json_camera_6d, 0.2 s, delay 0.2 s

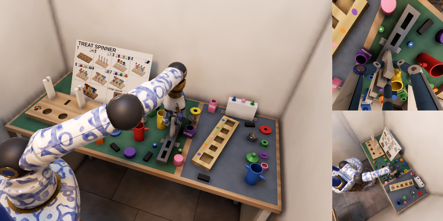R 27 47 1059, -5 75 66, -95 -24 20, 19, tips 0 -17 148, 15 9 148, -15 10 148. Base. Camera 838, 5 -75 -66
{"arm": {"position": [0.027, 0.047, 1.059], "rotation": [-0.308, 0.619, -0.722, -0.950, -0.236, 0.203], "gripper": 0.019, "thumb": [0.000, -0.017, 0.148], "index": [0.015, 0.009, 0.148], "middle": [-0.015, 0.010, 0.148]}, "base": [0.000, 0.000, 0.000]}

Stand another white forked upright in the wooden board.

{"arm": {"position": [0.027, 0.048, 1.060], "rotation": [-0.308, 0.619, -0.723, -0.950, -0.237, 0.203], "gripper": 0.010, "thumb": [0.000, 0.011, 0.131], "index": [-0.014, -0.009, 0.125], "middle": [0.015, -0.010, 0.125]}, "base": [0.000, 0.000, 0.000]}
